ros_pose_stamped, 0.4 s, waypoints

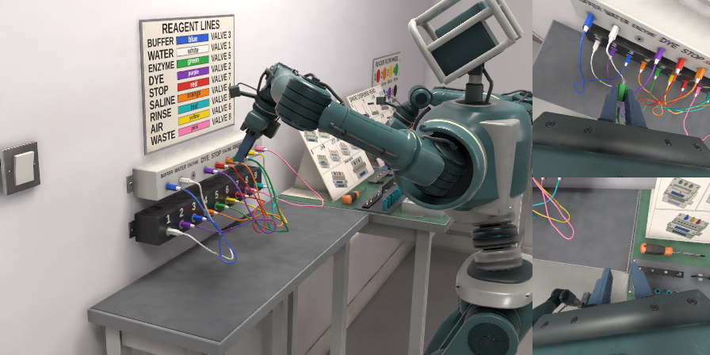R 367 -396 1042, 53 19 -82, 34 -94 0, 31. L 519 175 1135, 46 7 -88, 18 -98 1, 13. Base. Camera -234 1564 1516, 43 -86 -26, -90 -45 1
right_pose: {position: {x: 0.3667, y: -0.3958, z: 1.0422}, orientation: {x: -0.941, y: -0.163, z: -0.292, w: 0.050}}
right_gripper: {position: 0.0305}
left_pose: {position: {x: 0.5192, y: 0.1746, z: 1.1353}, orientation: {x: -0.966, y: -0.090, z: -0.241, w: 0.015}}
left_gripper: {position: 0.0134}
base: {forward: 0.0000, left: 0.0000, turn_left: 0.000}

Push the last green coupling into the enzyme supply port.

right_pose: {position: {x: 0.3669, y: -0.3958, z: 1.0419}, orientation: {x: -0.941, y: -0.163, z: -0.292, w: 0.050}}
left_pose: {position: {x: 0.5793, y: 0.1740, z: 1.1152}, orientation: {x: -0.969, y: -0.003, z: -0.246, w: -0.003}}
left_gripper: {position: 0.0000}
base: {forward: -0.0001, left: 0.0000, turn_left: 0.000}
